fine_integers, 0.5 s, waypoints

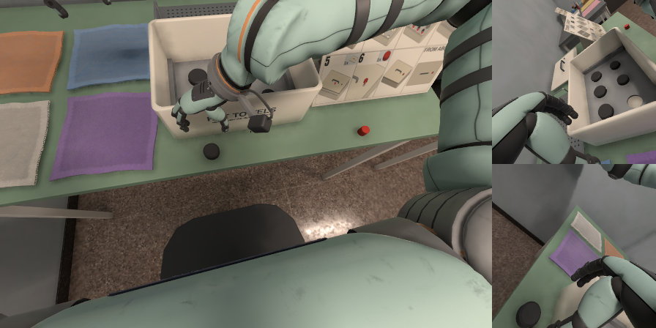R 372 10 923, 0 0 -100, 25 97 0, 65, tips 13 0 104, 18 78 105, 3 78 105. L 575 166 1033, 0 0 -100, -42 91 0, 58, tips 13 -4 105, 18 -74 106, 3 -75 105. Base. Camera 180 -15 1237, 29 -12 -95, -22 -97 6
37154,1035,92293,-3908,-31152,9,6529,1263,38,10436,1765,7813,10548,347,7842,10523,57542,16597,103262,6761,-30648,5,5771,1274,-405,10456,1803,-7404,10554,332,-7469,10509,0,0,0

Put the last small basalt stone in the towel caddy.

37237,1443,80113,-4021,-31192,13,6483,1273,68,10399,1761,7785,10560,344,7856,10519,57545,16594,103258,6759,-30646,8,5777,1281,-415,10458,1799,-7367,10552,337,-7526,10501,3,0,2
